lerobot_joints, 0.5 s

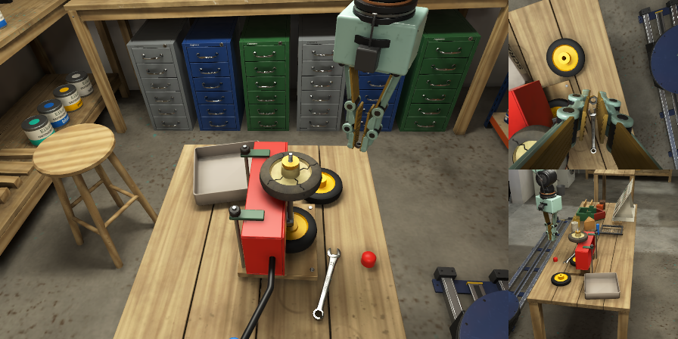R joints 13 27 122 0 30 -78, 634 -138 1008, 0 0 -100, -91 42 0, 12. Torso joints 144. Base. Camera 764 428 1453, 11 -72 -69, -99 -9 -7
{"j1.pos": 12.9, "j2.pos": 27.5, "j3.pos": 121.8, "j4.pos": 0.3, "j5.pos": 30.5, "j6.pos": -78.1, "grip.pos": 7, "t1.pos": 143.8, "forward.pos": 0.0, "left.pos": 0.0, "turn_left.pos": 0.0}

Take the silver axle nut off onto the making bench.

{"j1.pos": 14.1, "j2.pos": 30.9, "j3.pos": 125.2, "j4.pos": 0.1, "j5.pos": 23.7, "j6.pos": -58.3, "grip.pos": 0, "t1.pos": 143.8, "forward.pos": 0.0, "left.pos": 0.1, "turn_left.pos": 0.0}
